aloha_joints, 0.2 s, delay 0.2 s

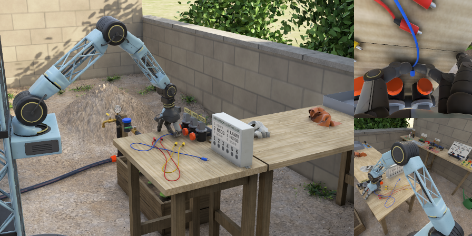R joints -7 46 11 96 -8 27 -83, 793 206 8, 18 12 -98, -24 97 7, 4, tips 0 -15 157, 30 111 168, 0 12 160, -30 109 168. Torso joints 459. Camera 84 -1986 883, 30 90 -32, 95 -32 0
[-0.114, 0.809, 0.189, 1.679, -0.143, 0.466, -1.451, 0.03, 0.000, -0.015, 0.157, 0.030, 0.111, 0.168, 0.000, 0.012, 0.160, -0.030, 0.109, 0.168, 0.459]

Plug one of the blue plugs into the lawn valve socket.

[-0.113, 0.807, 0.189, 1.679, -0.143, 0.468, -1.451, 0.00, 0.000, -0.010, 0.155, 0.030, 0.101, 0.173, 0.000, 0.003, 0.155, -0.030, 0.097, 0.175, 0.459]
